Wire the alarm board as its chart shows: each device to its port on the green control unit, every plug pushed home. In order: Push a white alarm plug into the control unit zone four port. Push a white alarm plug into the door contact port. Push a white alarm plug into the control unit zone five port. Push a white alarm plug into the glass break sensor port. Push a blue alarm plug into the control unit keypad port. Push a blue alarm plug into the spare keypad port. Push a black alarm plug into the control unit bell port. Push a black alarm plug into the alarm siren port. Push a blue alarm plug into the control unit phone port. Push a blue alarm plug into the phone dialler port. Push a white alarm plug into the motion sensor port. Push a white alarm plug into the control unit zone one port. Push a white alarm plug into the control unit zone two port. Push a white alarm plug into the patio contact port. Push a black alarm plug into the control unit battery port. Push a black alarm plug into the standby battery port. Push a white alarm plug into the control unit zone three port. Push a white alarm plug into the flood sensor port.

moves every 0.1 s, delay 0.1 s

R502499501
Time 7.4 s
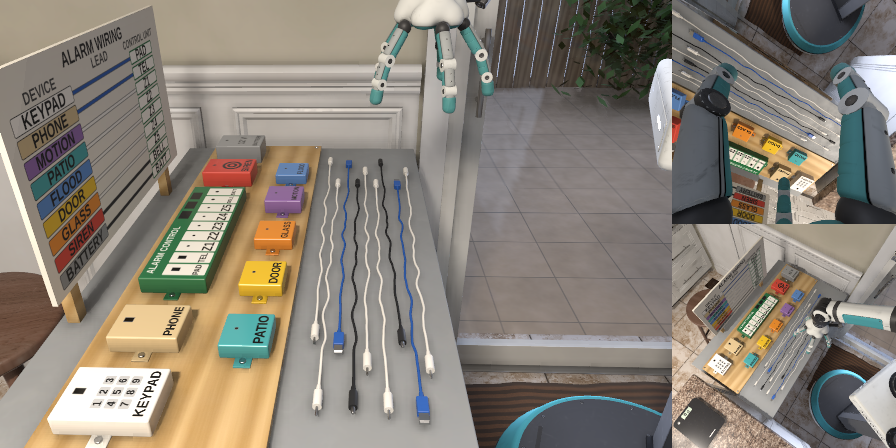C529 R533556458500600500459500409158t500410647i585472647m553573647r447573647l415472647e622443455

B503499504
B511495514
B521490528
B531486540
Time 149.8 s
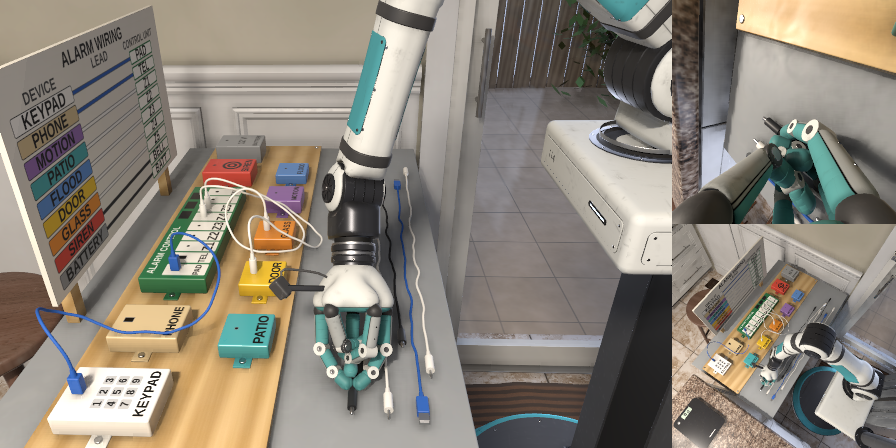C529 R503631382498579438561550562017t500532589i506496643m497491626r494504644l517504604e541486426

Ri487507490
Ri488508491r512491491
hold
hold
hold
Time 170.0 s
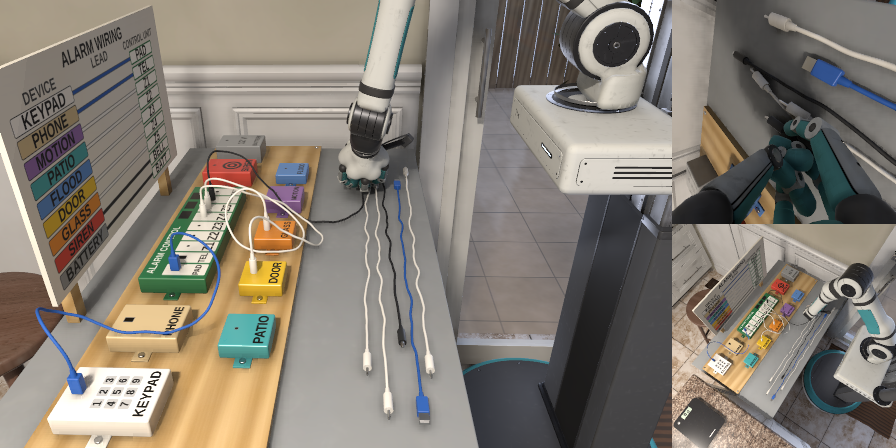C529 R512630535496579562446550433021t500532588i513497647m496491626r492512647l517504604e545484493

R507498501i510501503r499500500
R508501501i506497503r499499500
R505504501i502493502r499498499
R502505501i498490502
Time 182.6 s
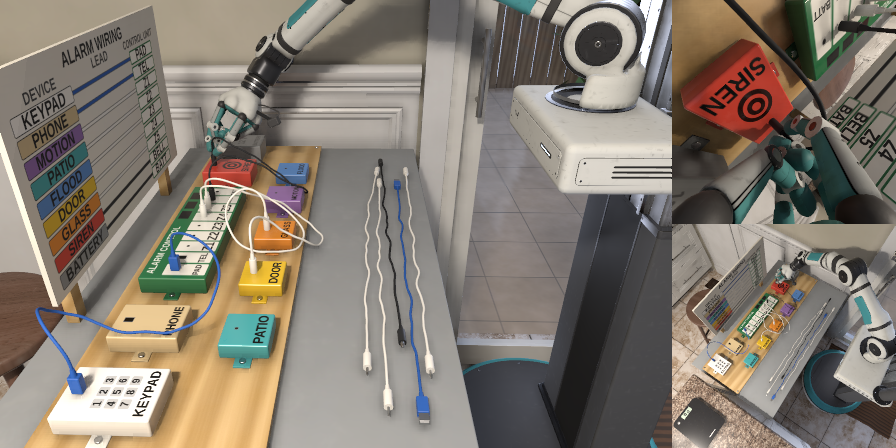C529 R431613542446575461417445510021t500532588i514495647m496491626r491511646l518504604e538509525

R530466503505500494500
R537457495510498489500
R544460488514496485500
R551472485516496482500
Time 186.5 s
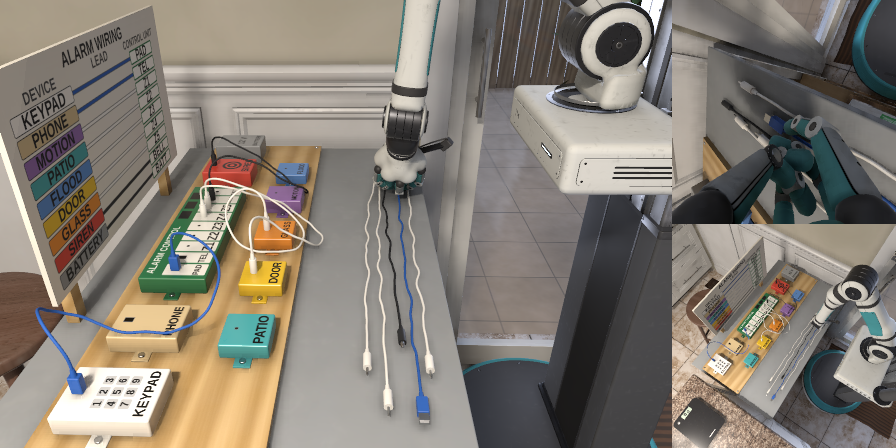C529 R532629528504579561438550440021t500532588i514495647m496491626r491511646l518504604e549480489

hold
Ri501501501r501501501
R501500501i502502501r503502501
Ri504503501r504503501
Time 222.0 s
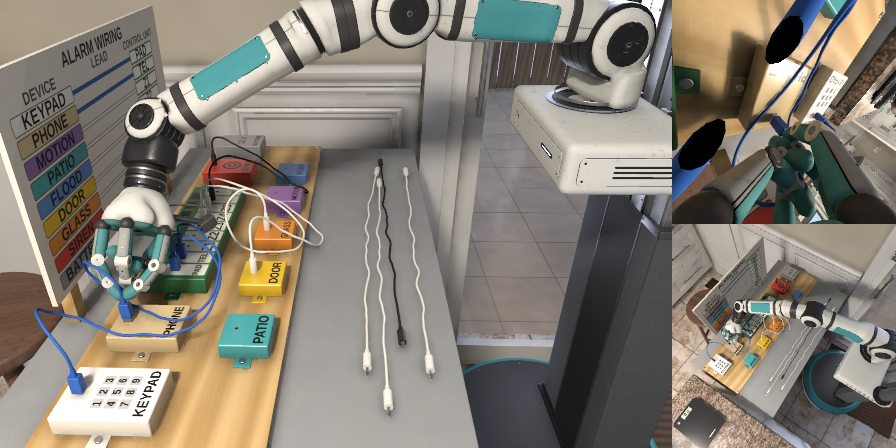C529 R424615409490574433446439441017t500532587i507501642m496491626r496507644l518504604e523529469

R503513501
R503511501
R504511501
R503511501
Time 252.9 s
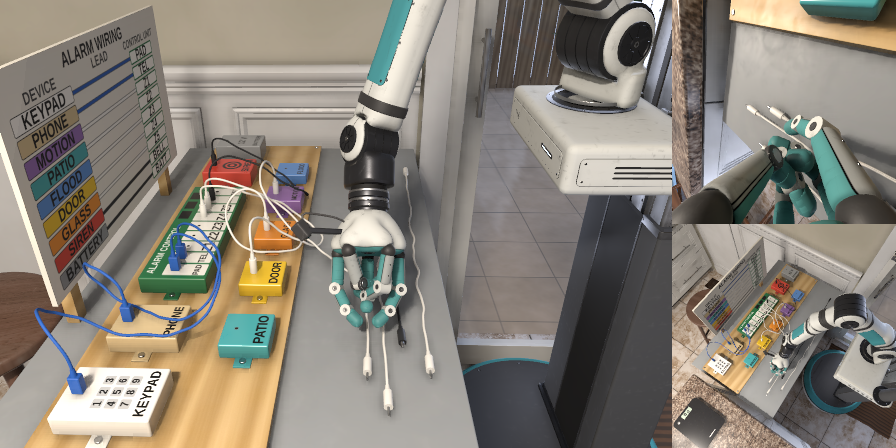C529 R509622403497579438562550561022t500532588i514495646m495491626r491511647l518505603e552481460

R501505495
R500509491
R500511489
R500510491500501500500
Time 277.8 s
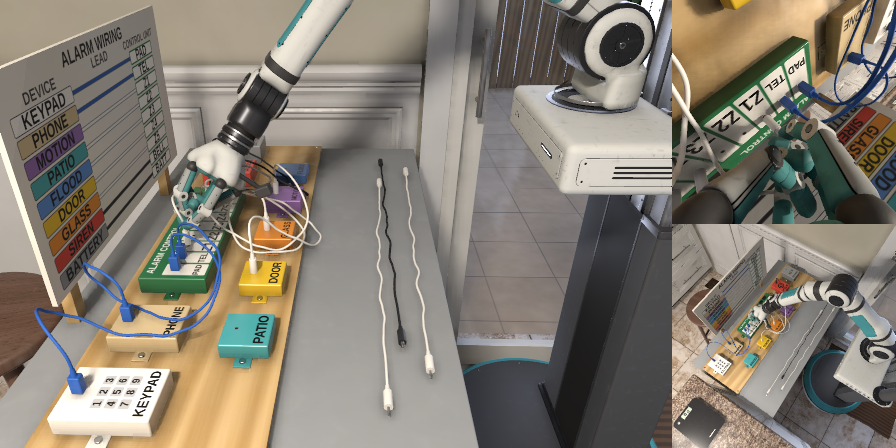C529 R434612455446574460419442501015t500532587i505496642m495491626r496502641l518505603e538491483

R502510502
R502512501
R503514501
R502513501
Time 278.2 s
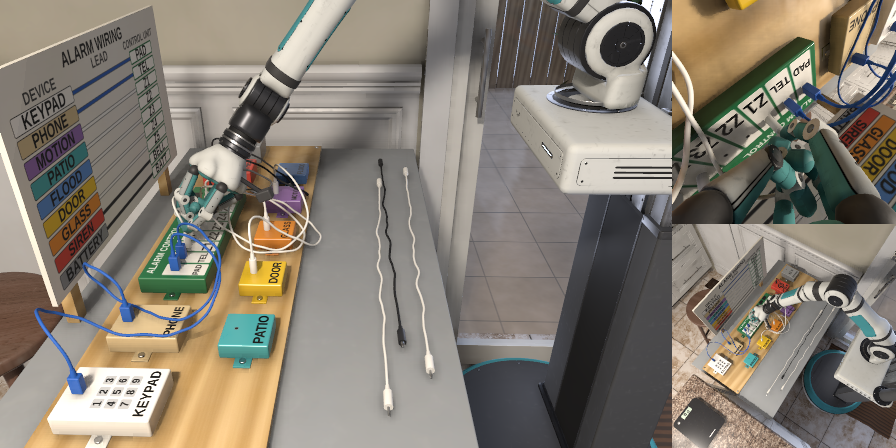C529 R434614456446574460419441502015t500532588i507497642m495491626r498504641l518505603e537492483

R502514500
R502514500
R502514500
R502513499
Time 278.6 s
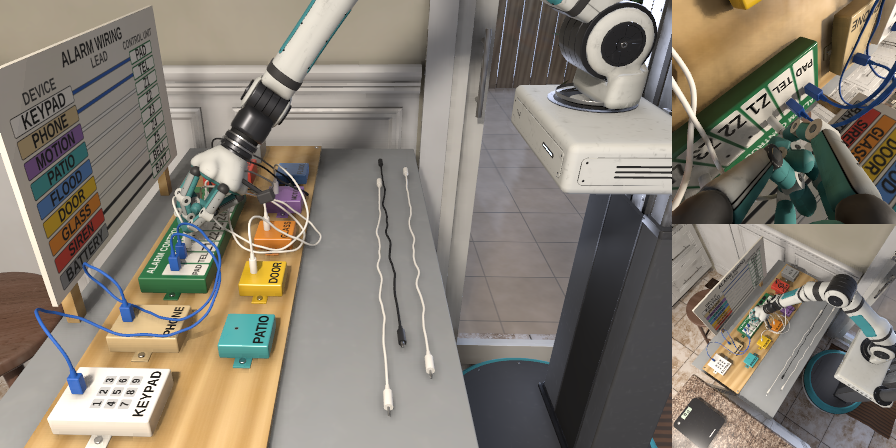C529 R435614456445573460419441502016t500532587i509500642m495491626r499507641l518505603e537493483

R501509498
R499505498
R499502498
R499500498
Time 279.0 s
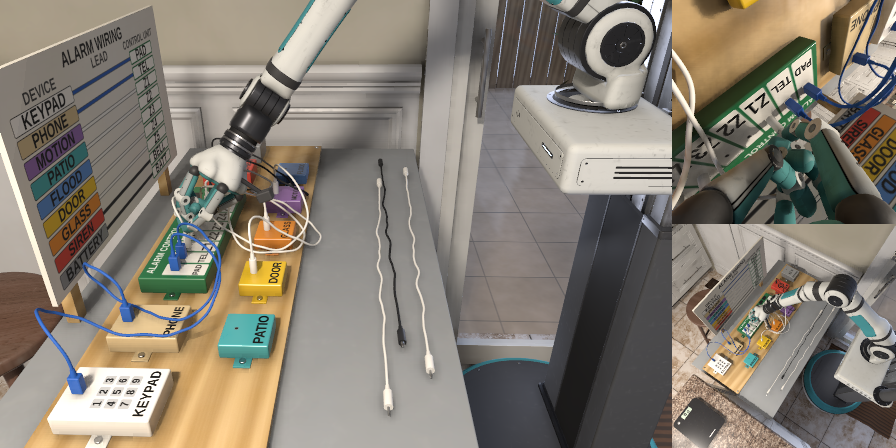C529 R434614456446574460419441502015t500532587i507498642m495491626r498505640l518505603e537493483

R500500499
Rr510489490
Ri486508489
hold
Ri502500500r497504502
Ri508497500r494508502
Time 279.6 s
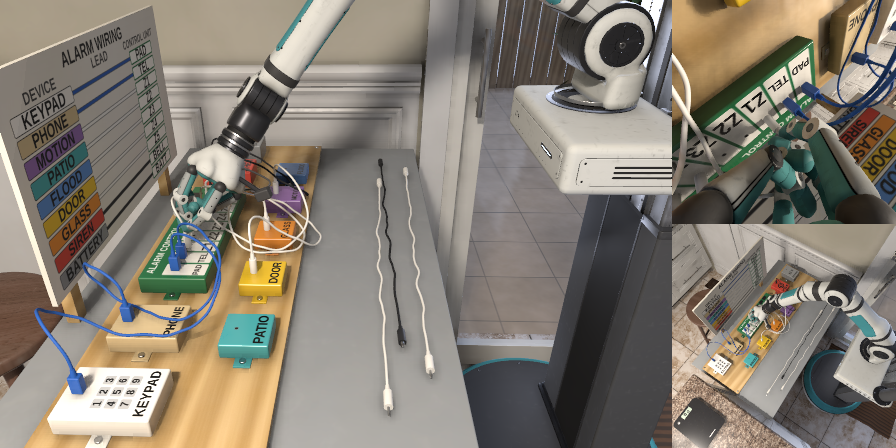C529 R434614456446574460419442501015t500532587i506496641m495491626r496502640l518505603e537492483

Rr494507501
Ri508497500r494508502
Ri505499504r496507505
Ri499502502r500502503
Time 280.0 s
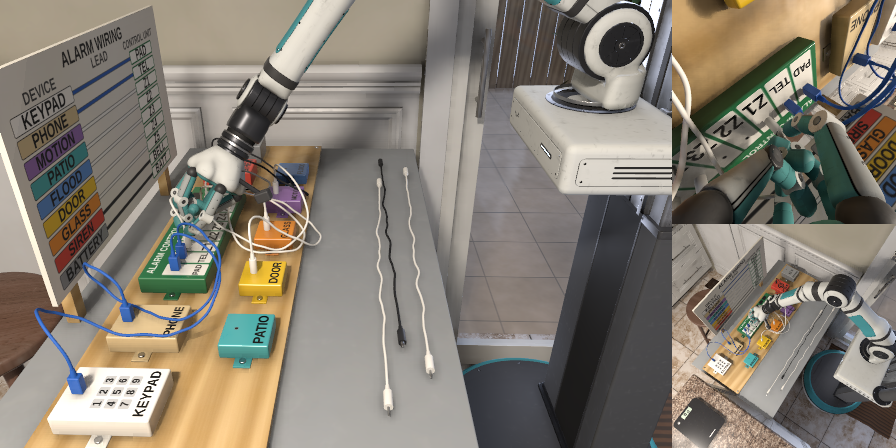C529 R434614455446575460418442501022t500532588i515493642m495491626r489511643l518505603e537493483

Ri496503501r502499502
Ri497503501r502499501
Ri499501502r501500502
Ri501500502
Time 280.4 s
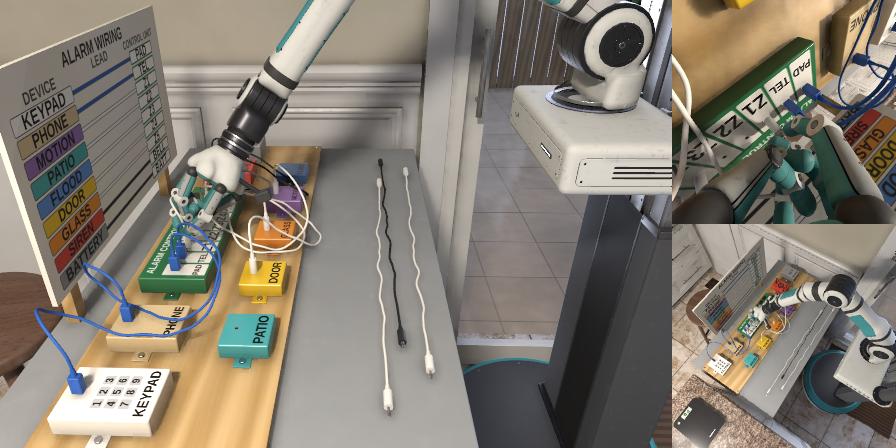C529 R434614455446575460419442501022t500532587i513495644m495491626r491512645l518505603e537493483

Ri501500502r501500501
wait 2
R510491507500501500500
R520481515500501499500
R528465521503498499500
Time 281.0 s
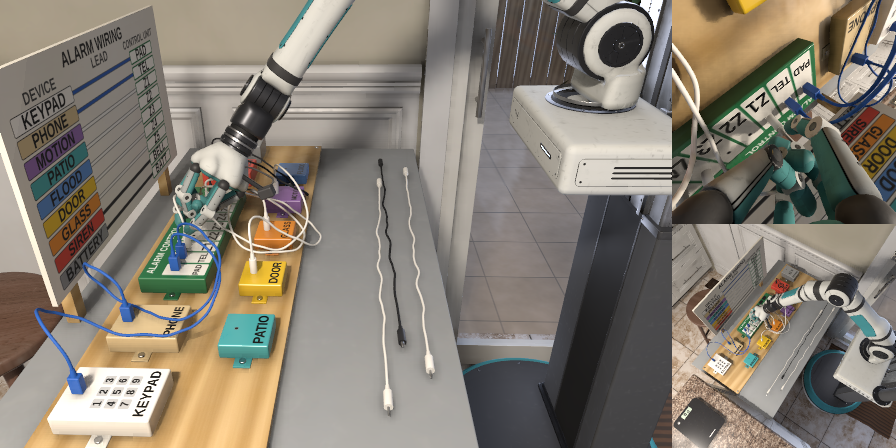C529 R437612457446575461418442502022t500532588i514495647m495491626r492512647l518505603e538491483

R531453523506495498500
R533449525508493498500
R536452526510491497500
R540463530513492494500
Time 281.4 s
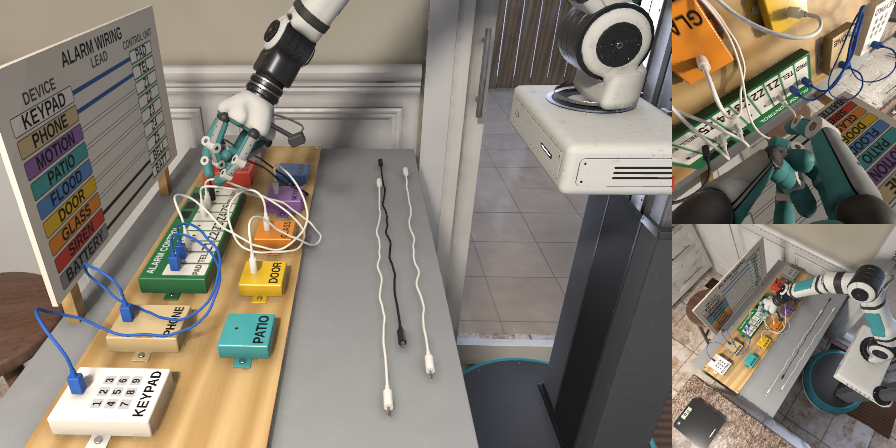C529 R450592468450579464418444490022t500532587i514495647m495491626r492512647l518505603e554475487

R544475533516493492500
R545486535518493491500
R546494535519494489500
R545498534521495489500
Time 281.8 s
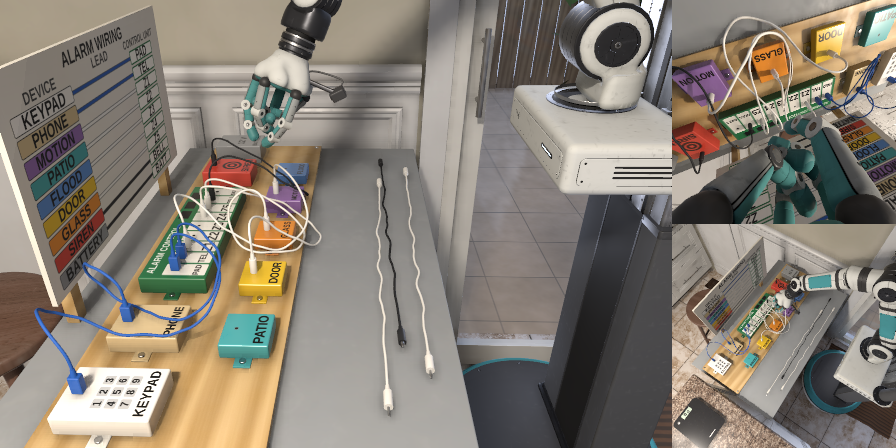C529 R469583482463591480415458469022t500532588i514495647m495491626r492512647l518505603e571464488

R545499533523495490500
R546501534525494490500
R547503535526493490500
R546512534527492490500
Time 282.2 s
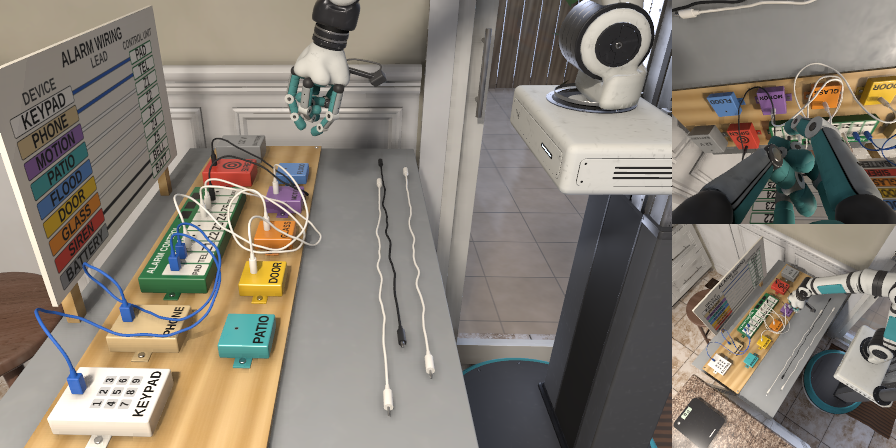C529 R489583498477597510414484452022t500532587i514495647m495491626r492512647l518505603e582460487

R545523533527491489500
R540536529526489487500
R534547526525487486500
R531553524521486485500
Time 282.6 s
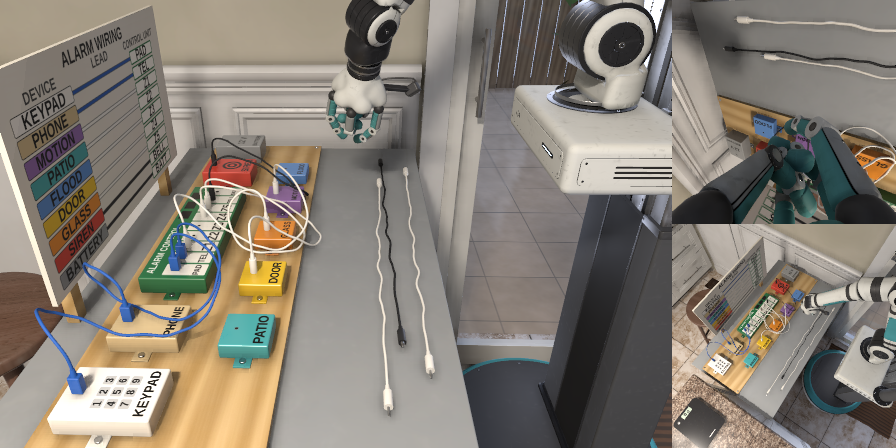C529 R510598514490588547425524439022t500532587i514495647m495491626r492512647l518505603e576462485

R530554522517487486500
R527547519512491488500
R521536515506497491500
R514523510502500494500
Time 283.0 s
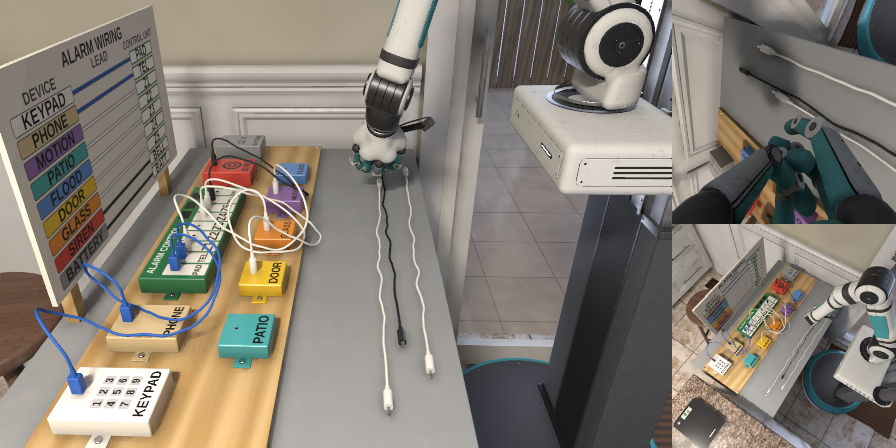C529 R520617521497579561439547436022t500532588i514495647m495491626r492512647l518505603e560471484

R508511506
R504504503
hold
hold
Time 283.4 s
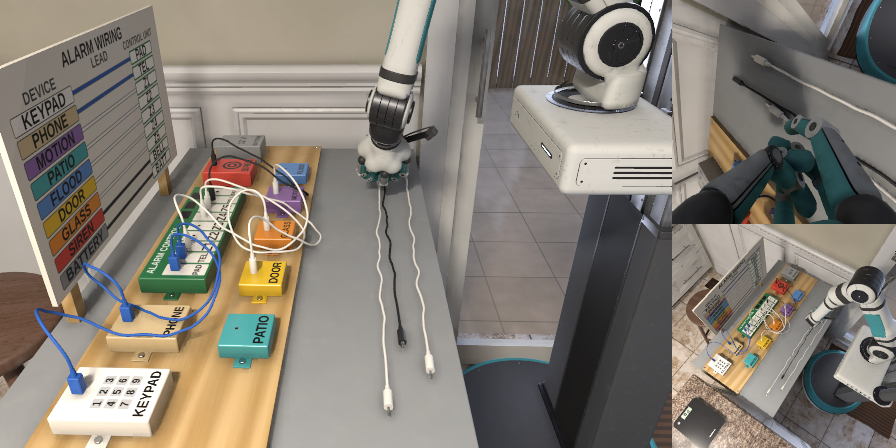C529 R523622524500579561441550436022t500532588i514495647m495491626r492512647l518505603e554475485

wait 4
R500500500
hold
hold
R501502504500501500500
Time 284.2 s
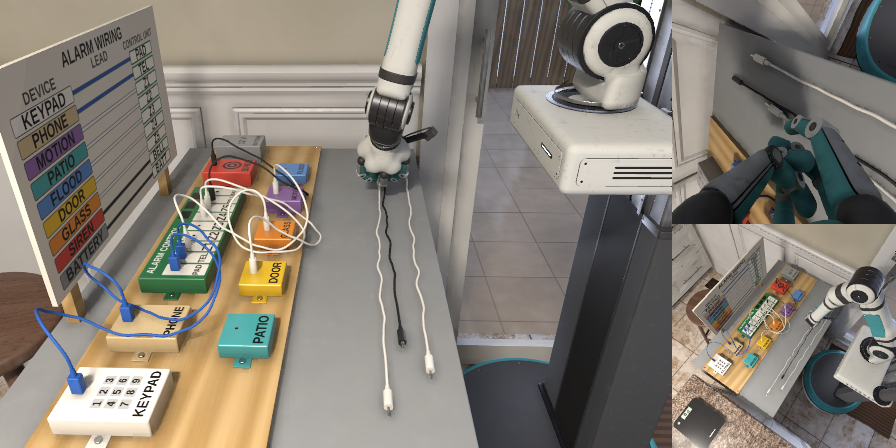C529 R522622523500579561441550436022t500532587i514495647m495491626r492512647l518505603e553475485

R501505508500502500500
R499508511500502500500
R499510513500502500500
R500509512500502500500
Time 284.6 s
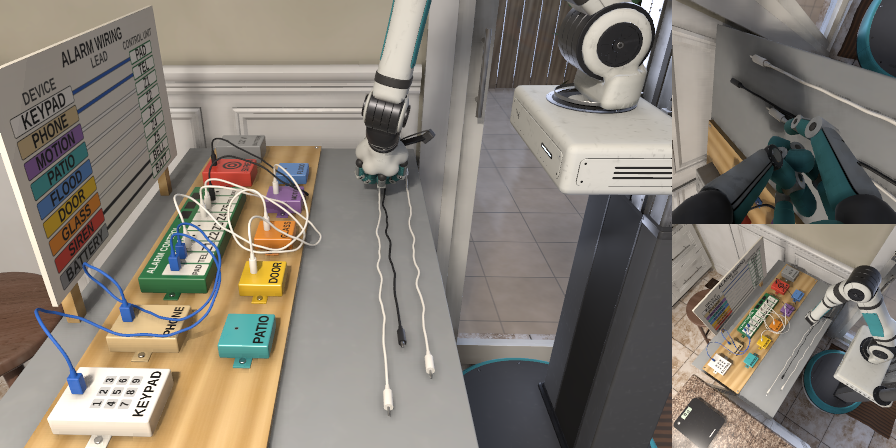C529 R522625527502579562439550438022t500532588i514495647m495491626r492512647l518505603e551477487

R500507509500502500500
R499506506
R498506504
R497505502
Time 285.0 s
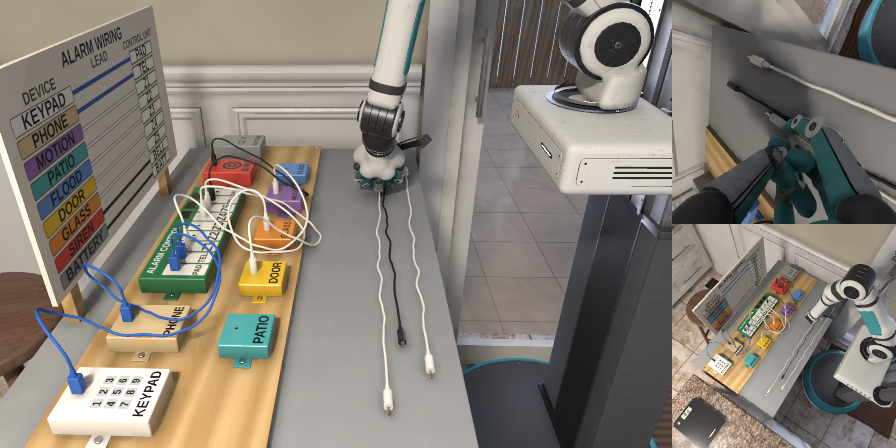C529 R521629531504579561438550440022t500532587i514495647m495491626r492512647l518505603e547481490

R496504501
R498503501500504500500
R501503501500507500500
R502502501500505500500i499501500
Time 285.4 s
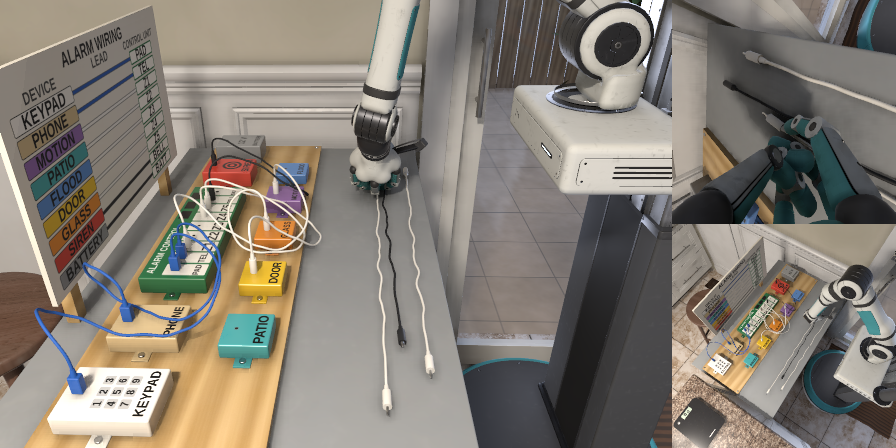C529 R520630531507579561435550443021t500532588i513495647m495491626r491511646l518505603e545483490

hold
Ri501502500
Ri502503500r502503501
Ri504503500r502504501
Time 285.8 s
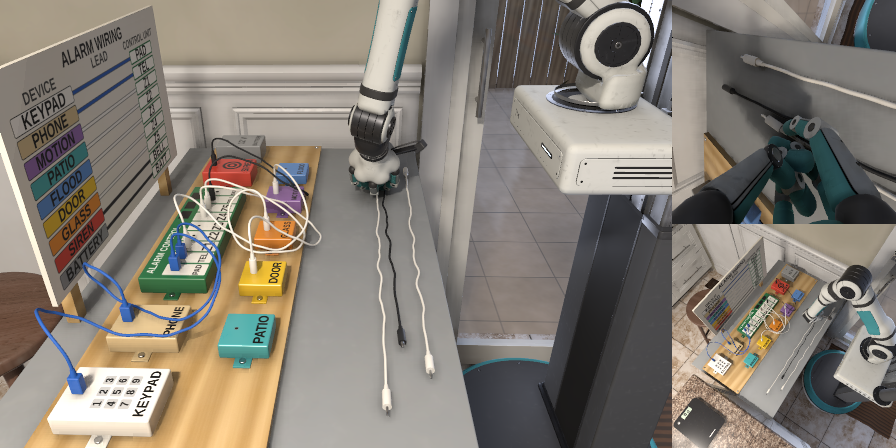C529 R520630531508579561434550444021t500532587i512495646m495491626r491510646l518505603e545484490

R502500501i505503501r502505501
R503499502500498500500r502506501
R504499503
R503501502
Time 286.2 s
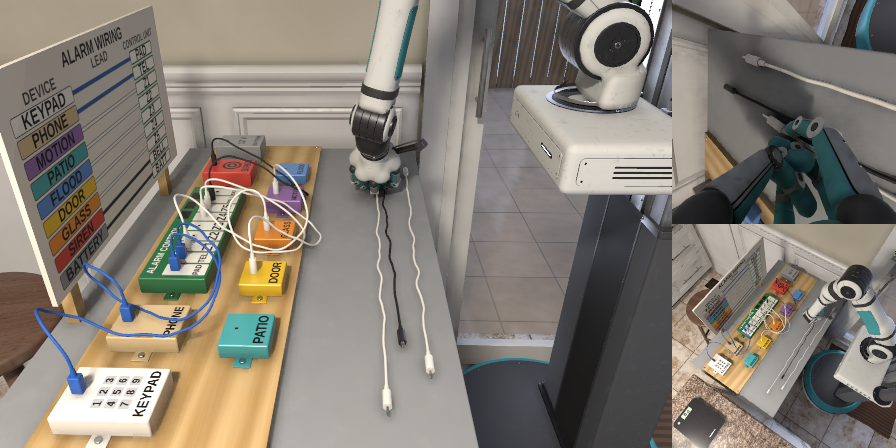C529 R521630531507578562435550443022t500532587i514498646m495491626r492513647l518505603e545483490

R502503501
hold
Ri499496501r500497500
Ri498494502r500496500
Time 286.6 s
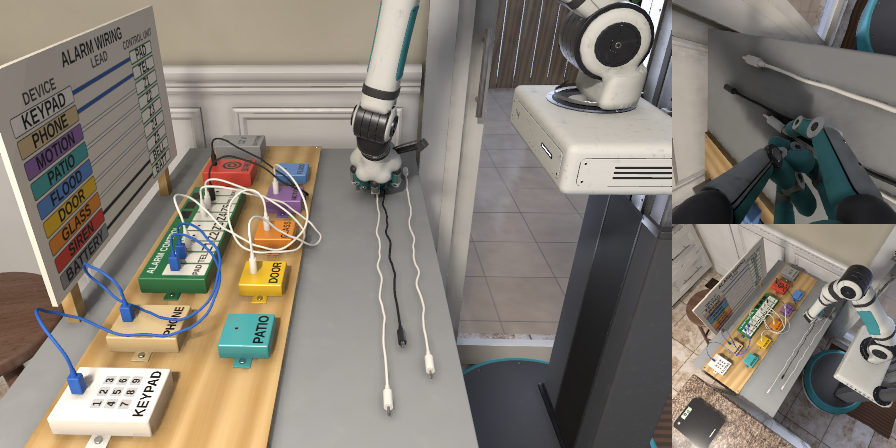C529 R521630531507578562435550443022t500532588i514497646m495491626r492513646l518505603e545483490

Ri498494502r500496501
Ri484505490r510488491
Ri485508489r511488489
Ri488507491
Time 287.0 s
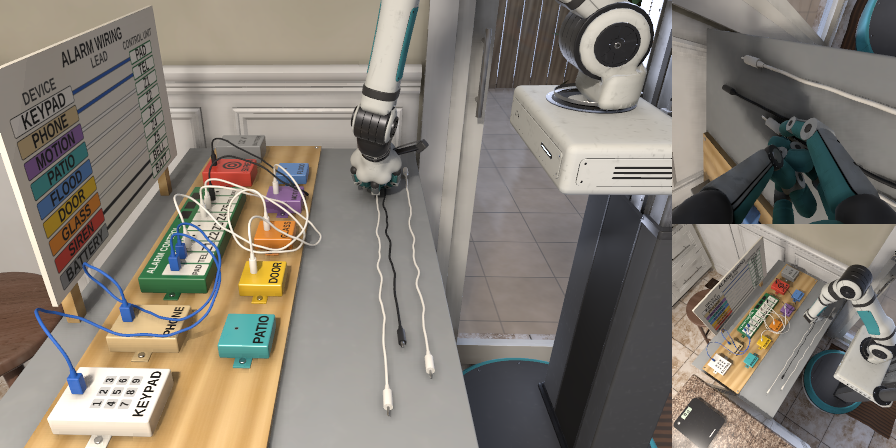C529 R521631531507579562435550443016t500532587i505495643m495491626r496504643l518505603e545484491

Rr507494494
hold
hold
hold
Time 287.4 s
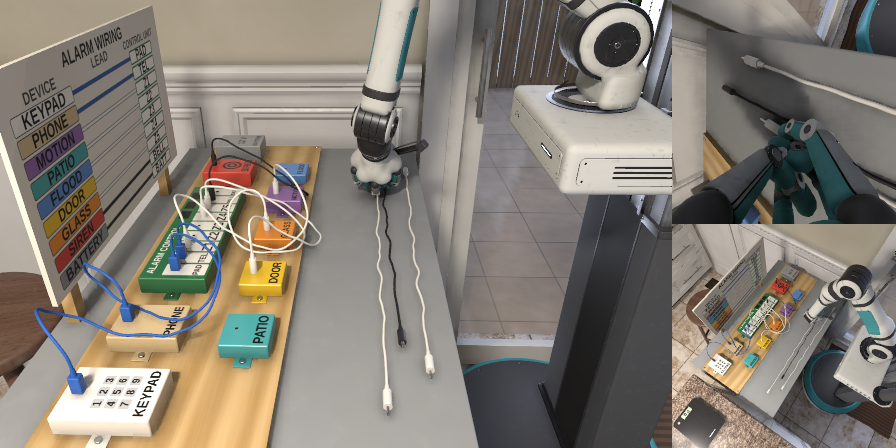C529 R521631531507579561435550443016t500532588i505494643m495491626r495503642l518505603e545484491

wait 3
Ri486508488r511489488
Rr511488488
hold
hold
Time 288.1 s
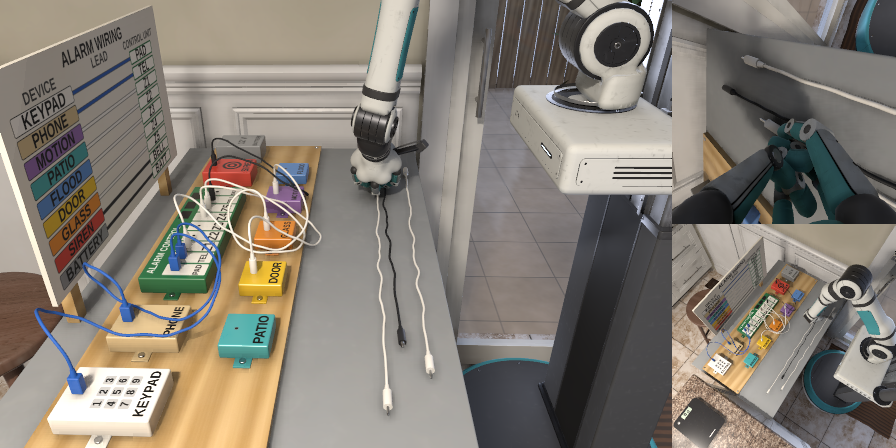C529 R521631531507579562435550443016t500532588i505494643m495491626r495503642l518505603e545484491

Ri487510489r511490489
hold
hold
hold
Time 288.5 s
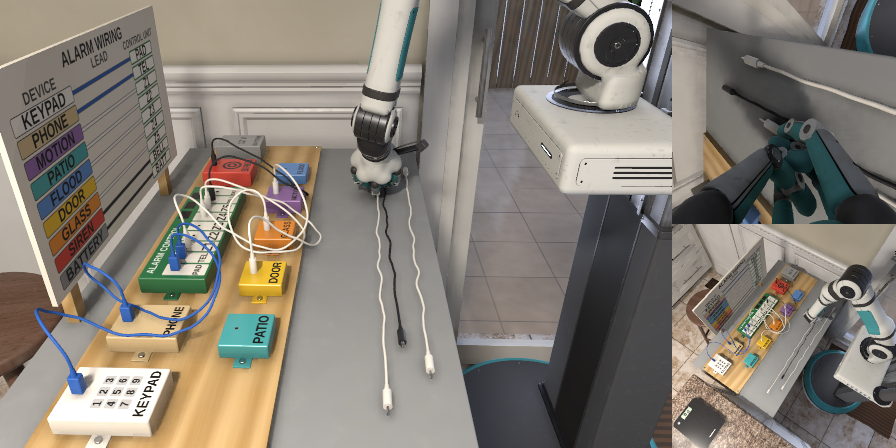C529 R521631531507579562435550443016t500532587i505494643m495491626r495503642l518505603e545484491

hold
Ri508497501r495507501
hold
Ri508497501r495507501
Ri507499502r495507503
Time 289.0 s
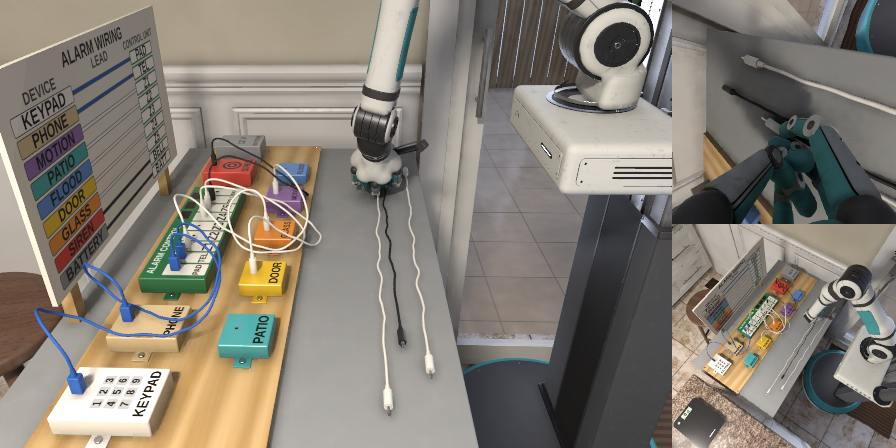C529 R521631531507579562435550443020t500532588i511492643m495491626r491508642l518505603e545484491

Ri503502502r499504503
Ri501503502r502501502
Ri500503502r502500502
Ri500503502r505498501
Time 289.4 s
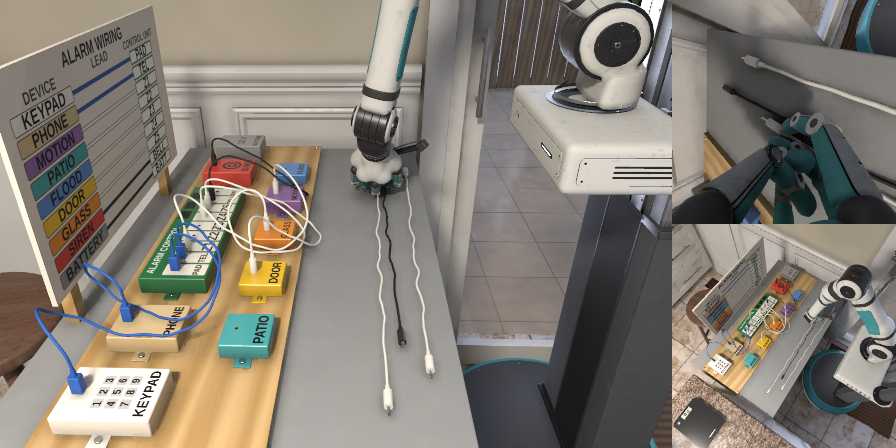C529 R521631531507578562435550443022t500532587i513492645m495491626r490512645l518505603e545484491

Ri500503501r506497500
Rr506497500
Rr504500501
Rr500504502
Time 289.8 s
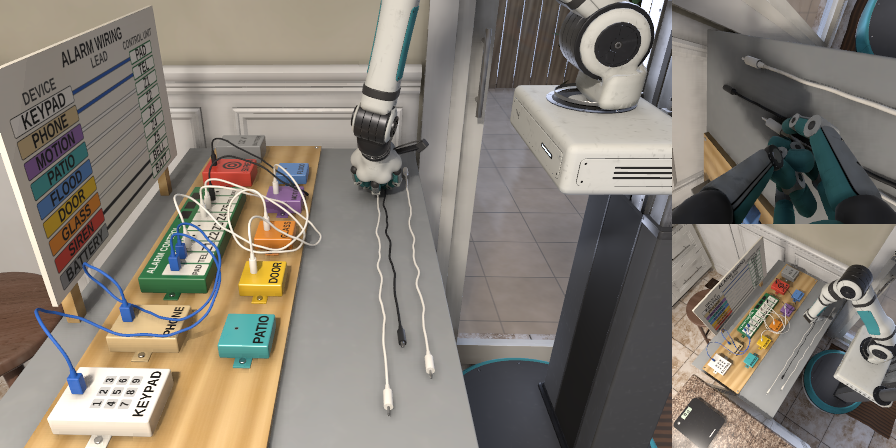C529 R521630531507578562435551443018t500532587i513493646m495491626r495508646l518505603e545483491

Rr496507502
R500499500r495507500
R500498500r494506500
R501500500r494506500
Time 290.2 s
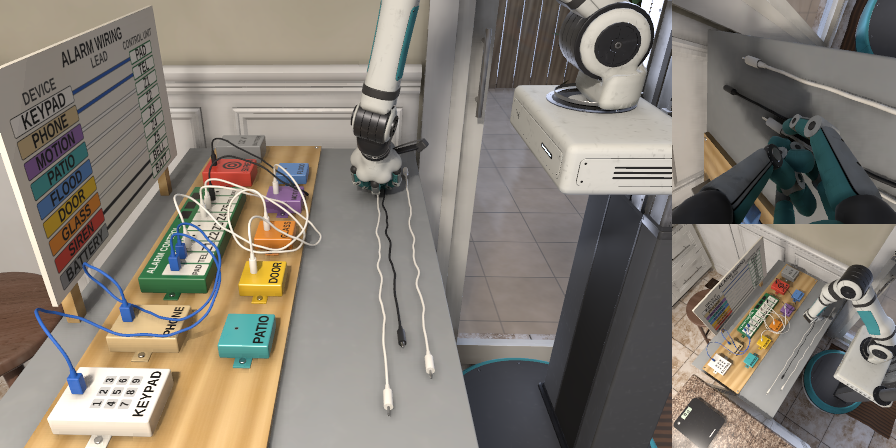C529 R521630531507579562435550443021t500532588i513494646m495491626r492512646l518505603e545483490

R501503500r498501501
Rr501498501
Rr506494499
Rr508495499
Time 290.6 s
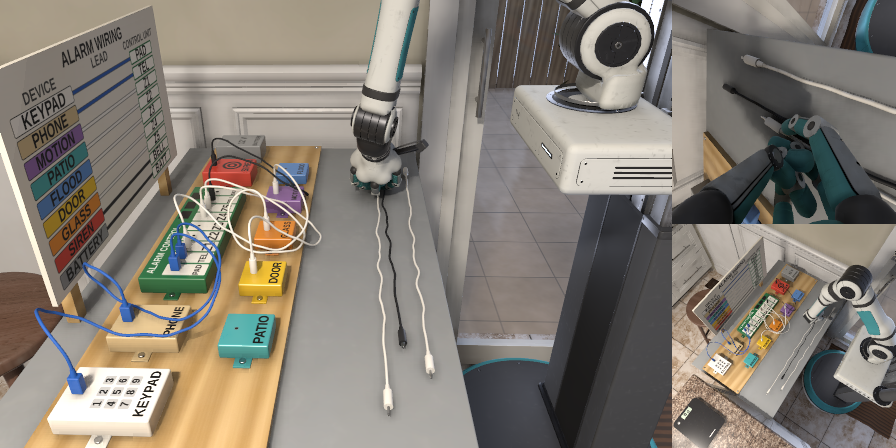C529 R521631531507578562435551443022t500532587i512493646m495491626r489511646l518505603e545484490

Rr509496499
Rr502501501
Rr497506503
Rr493509503
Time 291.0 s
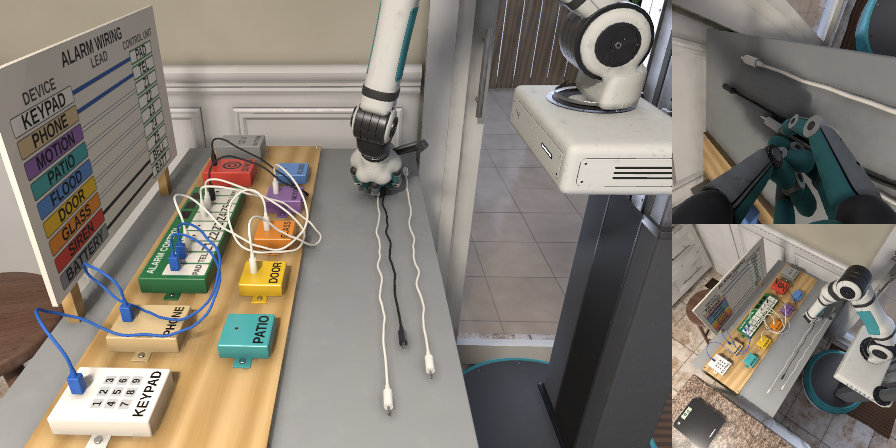C529 R521631531507578562435551443017t500532588i511493646m495491626r496507645l518505603e545484490

Rr493507502
Rr493507502
Rr492509503
Rr494510504
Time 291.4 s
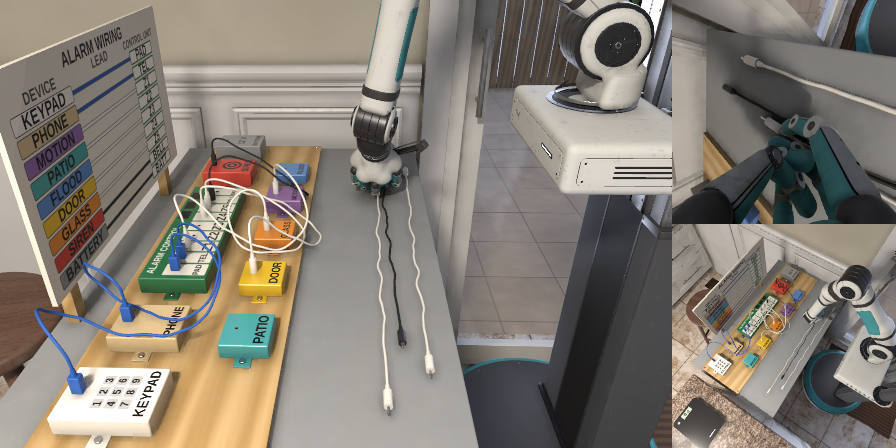C529 R521631531507578562435551443022t500532587i511493646m495491626r489511646l518505603e545484490

Ri493506498r499506503
Ri485508490r501503502
Ri485508489r510491495
Ri485505488r512488490
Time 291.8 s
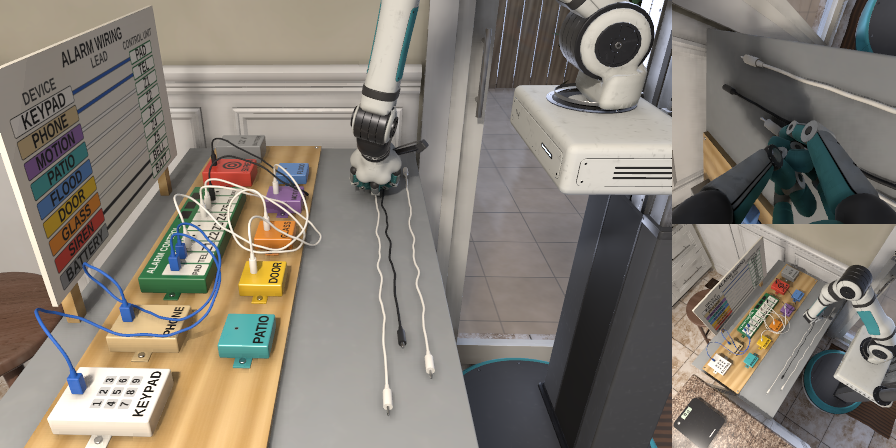C529 R521631531507578562435550443023t500532588i502499641m495491626r489511646l518505603e545484490

Ri488504489
Ri487505488
Ri488505489m493491485
Ri488505489
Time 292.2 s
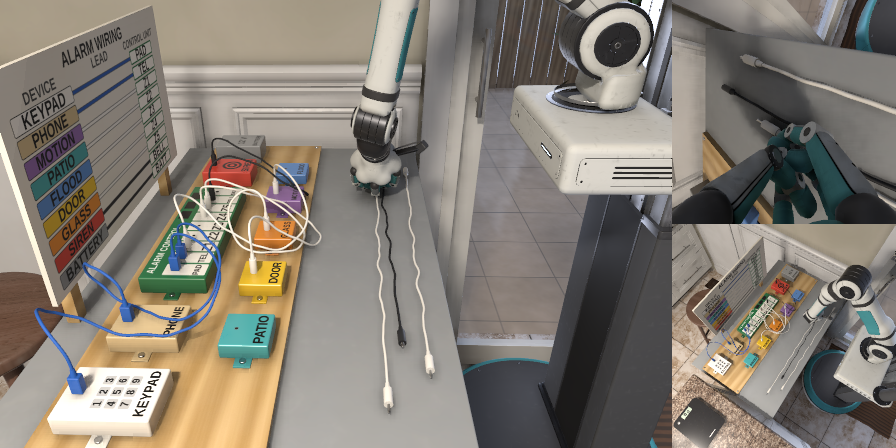C529 R521631531507579562435550443018t500532587i501499639m494491626r493506642l518505603e544484490

hold
hold
Ri513497508r499504504
Rr499505504
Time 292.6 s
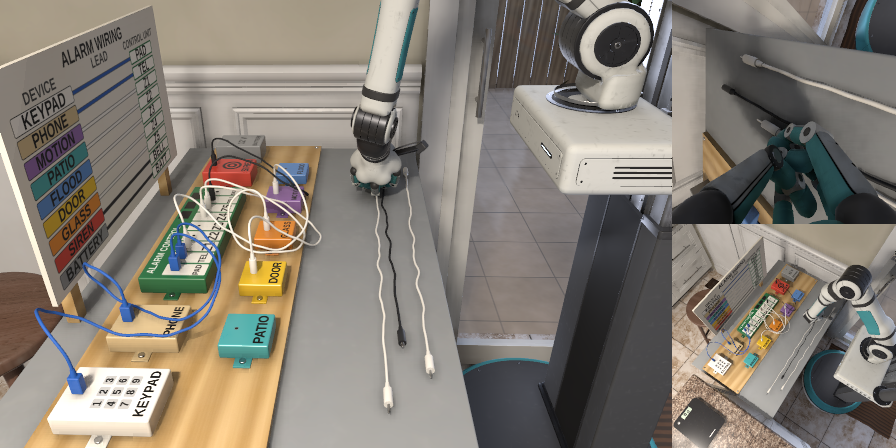C529 R521631531507579562435550443019t500532587i502498640m495491626r493507643l518505603e544484490

hold
Rr498506503
Ri508499503r496508505
Ri511499504r495511505
Ri513498505r495512506
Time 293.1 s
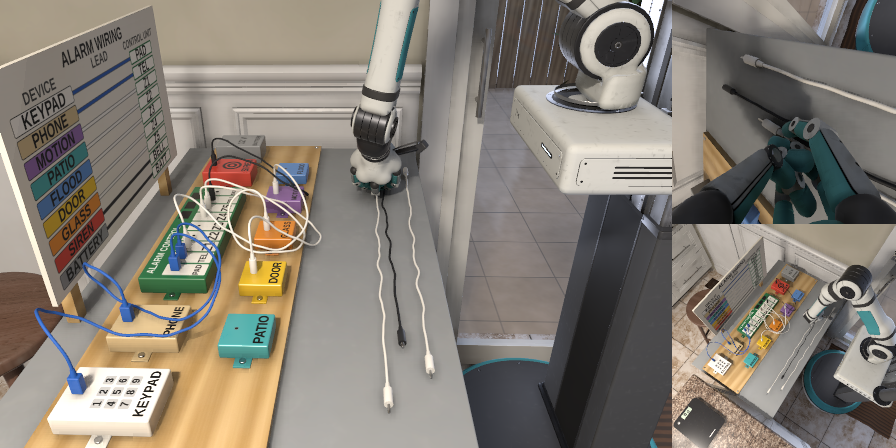C529 R521631531507578562435550443020t500532587i511496645m495491626r493509645l518505603e545484490

Ri514499505m492491485r495514506
Ri514500505r496514506
Ri512501505r497514505
hold
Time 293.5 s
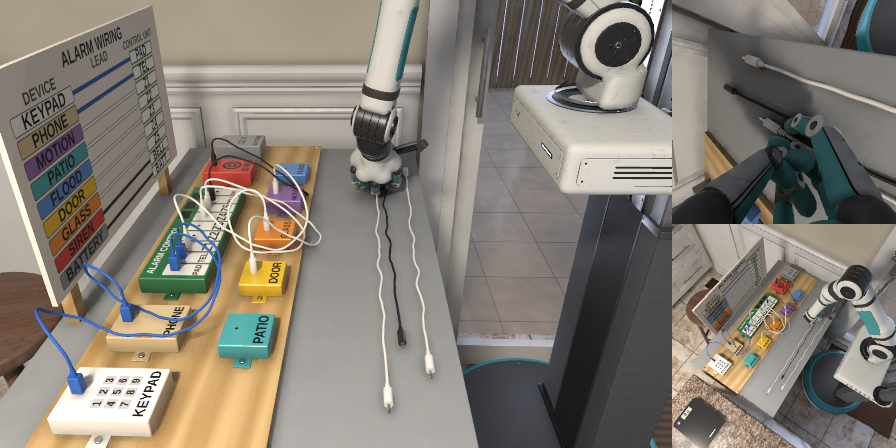C529 R521630531507578562435550443022t500532588i515494647m495491626r491511647l518505603e545483490

hold
R501500502499494500500
R500497503499489500500
R501498504500492500500
R501500504i493500497m493492486r502493497
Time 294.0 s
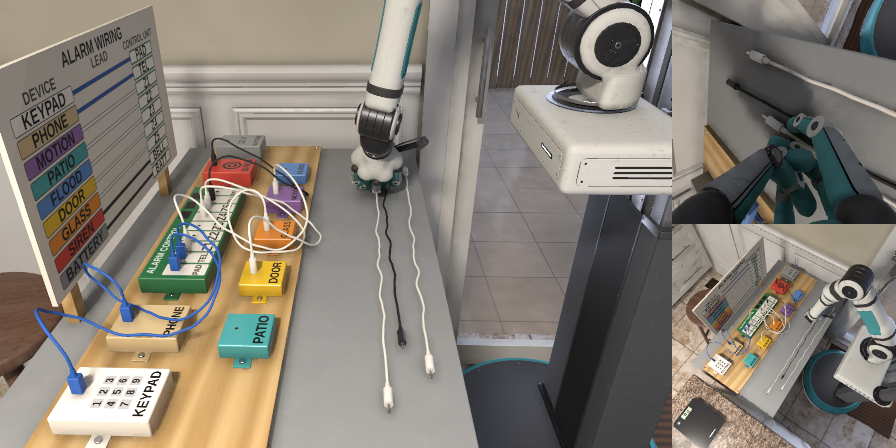C529 R520629531502579562440550438025t500532587i519496649m495491626r490516649l518504603e546482490

R501504503i488500495r503489495
R501506502i489500495r503490495
R501503501
hold
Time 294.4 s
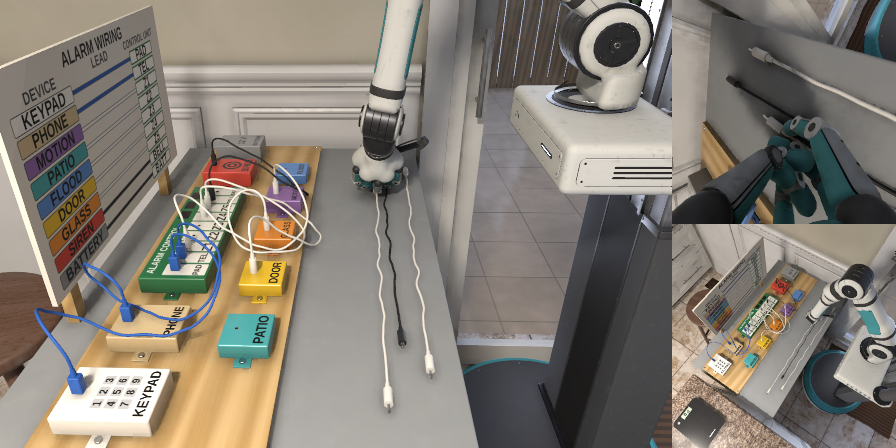C529 R520630532501578562441551437020t500532588i511496646m495491626r492509645l518504603e546483491

hold
hold
hold
hold
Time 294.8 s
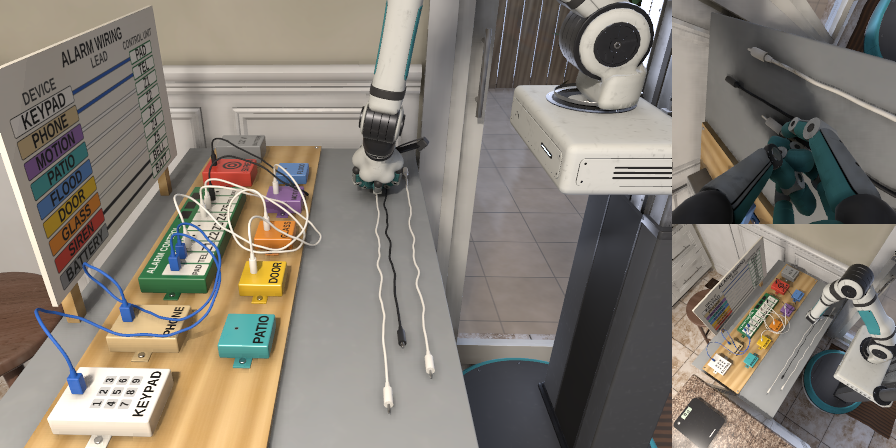C529 R520631532501578562441551437019t500532588i510496645m495491626r493508645l518504603e545483491

R500500500499499501500
hold
R501500501500500500500
hold
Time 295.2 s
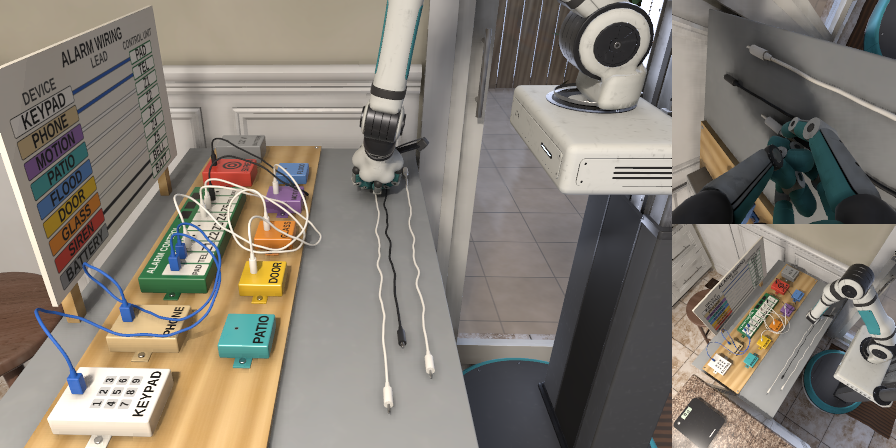C529 R520631532500579561441550436019t500532588i510496645m495491626r493508645l518504603e546483491

hold
R501501500
R502502500
hold
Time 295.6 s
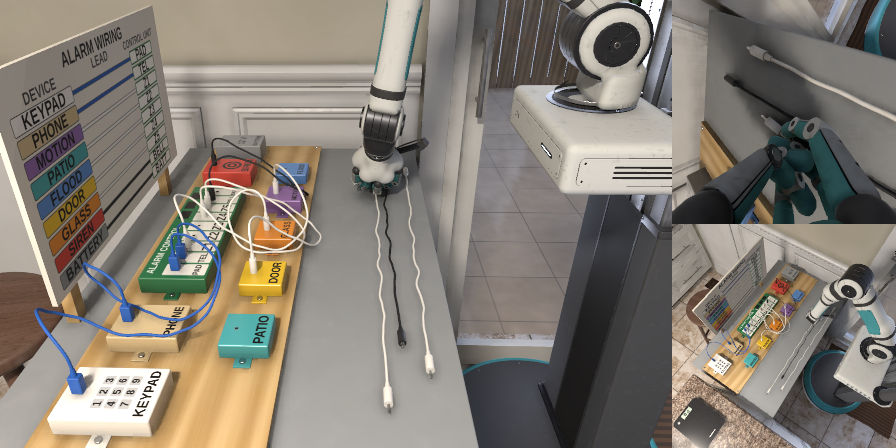C529 R520631532500579562441550436019t500532588i509495645m495491626r493507644l518504603e545483491

hold
hold
Ri485507489r511488489
hold
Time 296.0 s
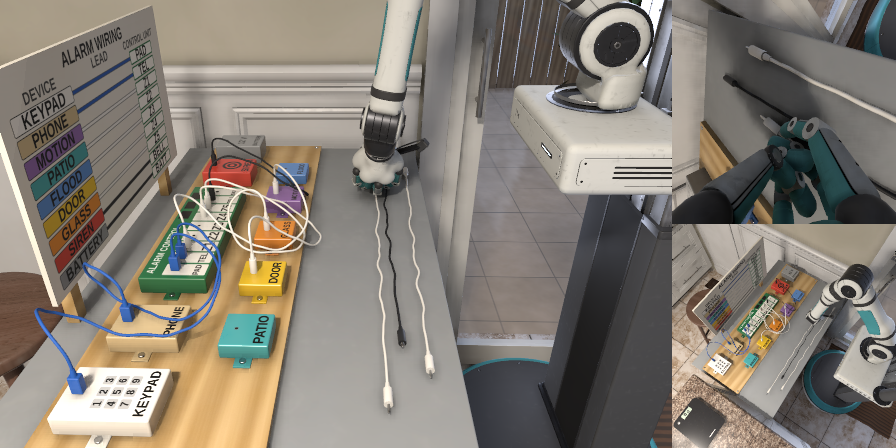C529 R520631532500579562441550436019t500532587i508495644m495491626r492507644l518504603e545483491

Ri487506491
Ri490506492r509492492
hold
hold
hold
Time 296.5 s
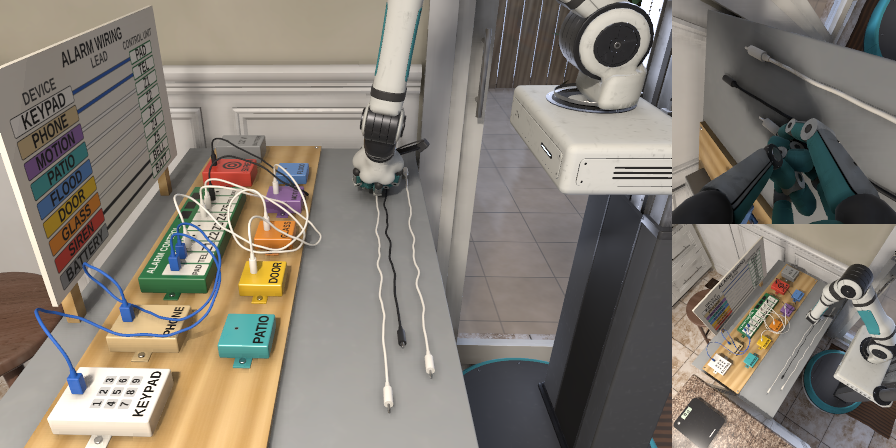C529 R520631532500579562441550436017t500532588i505495642m495491626r493504642l518504603e545483491

hold
hold
Ri486508489r512489489
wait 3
Rr511490489
hold
